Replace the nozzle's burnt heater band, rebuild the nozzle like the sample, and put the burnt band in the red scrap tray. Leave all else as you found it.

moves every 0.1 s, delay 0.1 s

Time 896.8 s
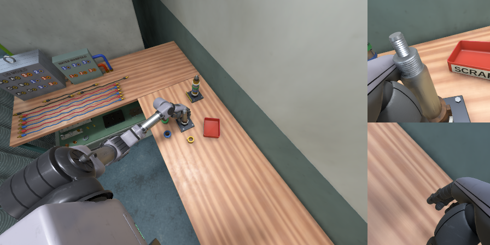C563 R596693181500600500574500567096t515488623i526605624m505606625r484606622l460602603e530616105 L504698365524594477426502433054t515488624i524419625m505418626r489460566l473462559e428643294 E548562

Lm500505500
Lt500495500i500505500m500505500
Lt500496500i500505500m500505500
Lt500496500i500505500m500506500
Lt500501500i500505500m500506500
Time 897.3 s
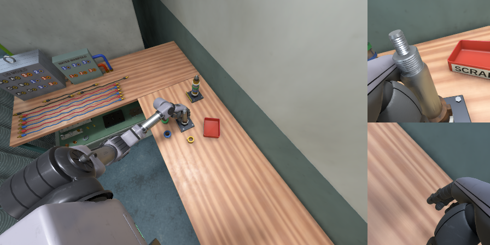C563 R596693181500600500574500567096t515488623i526605624m505606625r484606622l460602603e530616105 L504699365524594477426502433041t515482625i523426625m505426626r489460566l473462559e428643295 E548562

Li500499500m500506500
Lt501490498i500504499m500504498
Lt502470492i499512497m500511495r500500497l500500498
Lt503463488i499517495m500515493
Lt503465489i499517496r500500497l500500497
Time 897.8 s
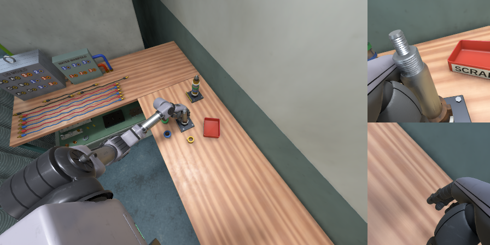C563 R596693181500600500574500567096t515488623i526605624m505606625r484606622l460602603e530616105 L504699365524594477426502433036t515480624i523428625m505430625r489460564l473462558e428643295 E548562

Li499518495m500517494r500500497
Lr500500497l500500498
L500498500t504464488i499518495r500500497l500500498
L500493500t504461486i498520495m500518493r500499497l500500498
L500484500t505457482i498522493m500521491l500499498
